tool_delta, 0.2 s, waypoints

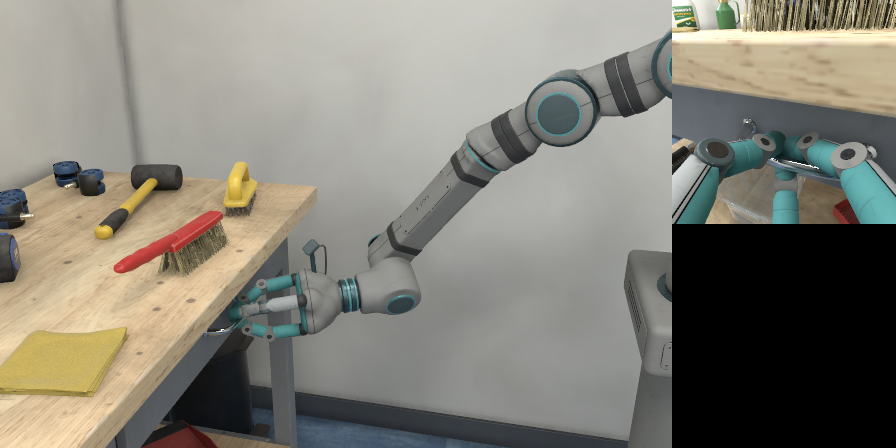R -181 590 1067, -98 7 -17, -10 53 84, 0, tips 0 -8 178, 2 5 176, -8 7 178. Camera 1394, -1 37 93, 100 2 0

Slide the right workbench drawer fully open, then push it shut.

R493496481500499501528t500526481i474481474m530480473
